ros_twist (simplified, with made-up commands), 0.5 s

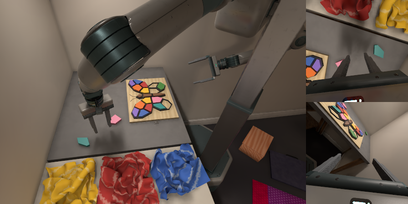R 233 -85 57, 74 54 -41, 65 -39 66, 128. L 342 595 42, 0 -1 -100, 29 96 -1, 57. Base. Camera -126 853 691, 42 -59 -69, -78 -62 5

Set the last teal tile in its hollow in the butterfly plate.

right_twist: {linear: {x: 0.000, y: 0.000, z: 0.000}, angular: {x: 0.00, y: 0.00, z: 0.00}}
right_gripper: {position: 0.128}
left_twist: {linear: {x: 0.045, y: 0.134, z: -0.035}, angular: {x: 0.00, y: 0.00, z: -0.18}}
left_gripper: {position: 0.057}
cmd_vel: {linear: {x: 0.000, y: 0.000}, angular: {z: 0.000}}
